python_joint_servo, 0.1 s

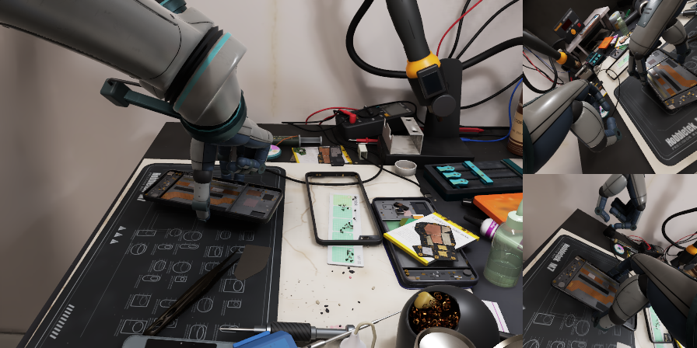R joints 121 23 44 93 -31 -28 -12, 566 13 38, -8 7 -99, 58 81 1, 72, tips 15 3 122, 23 90 123, 6 90 123, -8 29 65, -17 30 57. L joints 151 7 4 104 29 -20 -44, 580 158 86, -5 2 -100, -90 43 5, 2, tips 18 -32 103, 18 -62 104, 6 -35 86, -9 -31 77, -18 -32 69. Torso joints 654. Camera 479 -483 330, 24 85 -47, 96 -28 -1
right.servo_j([2.115, 0.406, 0.765, 1.615, -0.544, -0.488, -0.213])
right.gripper.move(0.072)
right.move_thumb(0.015, 0.003, 0.122)
right.move_index(0.023, 0.090, 0.123)
right.move_middle(0.006, 0.090, 0.123)
right.move_ring(-0.008, 0.029, 0.065)
right.move_little(-0.017, 0.030, 0.057)
left.servo_j([2.627, 0.121, 0.069, 1.822, 0.507, -0.347, -0.763])
left.gripper.move(0.002)
left.move_thumb(0.018, -0.032, 0.103)
left.move_index(0.018, -0.062, 0.104)
left.move_middle(0.006, -0.035, 0.086)
left.move_ring(-0.009, -0.031, 0.077)
left.move_little(-0.018, -0.032, 0.069)
torso.move(0.654)

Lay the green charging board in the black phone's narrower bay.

right.servo_j([2.170, 0.390, 0.742, 1.640, -0.554, -0.478, -0.188])
right.gripper.move(0.057)
right.move_thumb(0.016, 0.014, 0.122)
right.move_index(0.023, 0.083, 0.123)
right.move_middle(0.006, 0.084, 0.123)
right.move_ring(-0.008, 0.029, 0.063)
right.move_little(-0.016, 0.030, 0.058)
left.servo_j([2.505, 0.080, 0.046, 1.641, 0.534, -0.363, -0.686])
left.gripper.move(0.000)
left.move_thumb(0.018, -0.035, 0.102)
left.move_index(0.018, -0.059, 0.103)
left.move_middle(0.006, -0.035, 0.085)
left.move_ring(-0.009, -0.030, 0.075)
left.move_little(-0.017, -0.032, 0.069)
